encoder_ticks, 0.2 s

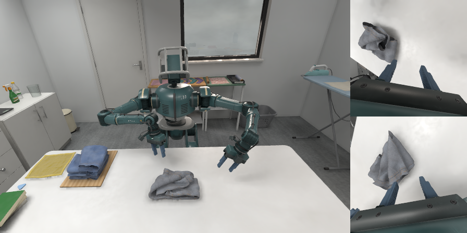R joints 91 39 -85 115 83 -84 -65, 437 -92 158, 21 15 -97, -60 -76 -25, 56. L joints 92 52 -94 76 118 -78 21, 535 259 140, -1 -46 -89, 0 89 -46, 61. Torso joints 292. Base. Camera 1217 28 803, -89 -2 -46, -1 100 -4
3078,2490,1086,3360,2989,1093,1311,56,3094,2641,982,2918,3386,1161,2288,61,292,0,0,2048

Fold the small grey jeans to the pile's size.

3071,2474,1068,3416,2906,1091,1472,59,3093,2641,982,2918,3386,1161,2288,61,292,0,0,2048
